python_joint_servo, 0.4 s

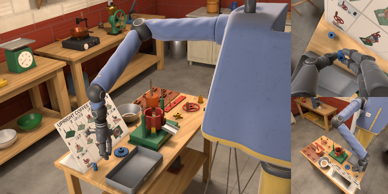R joints 89 1 -119 89 -61 -2 -119, 683 157 71, 1 0 -100, 45 -89 0, 9, tips 0 -16 176, 15 16 178, -15 15 178. Torso joints 802. Base. Camera -177 1094 1057, 47 -75 -47, -86 -50 -6
arm.servo_j([1.548, 0.021, -2.071, 1.559, -1.072, -0.028, -2.071])
arm.gripper.move(0.009)
arm.move_thumb(0.000, -0.016, 0.176)
arm.move_index(0.015, 0.016, 0.178)
arm.move_middle(-0.015, 0.015, 0.178)
torso.move(0.802)
base.move(0.000, 0.000, 0.000)

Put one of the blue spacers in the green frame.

arm.servo_j([1.649, 0.119, -2.022, 1.739, -1.137, -0.014, -2.007])
arm.gripper.move(0.000)
arm.move_thumb(0.000, -0.004, 0.171)
arm.move_index(0.015, 0.005, 0.174)
arm.move_middle(-0.015, 0.006, 0.175)
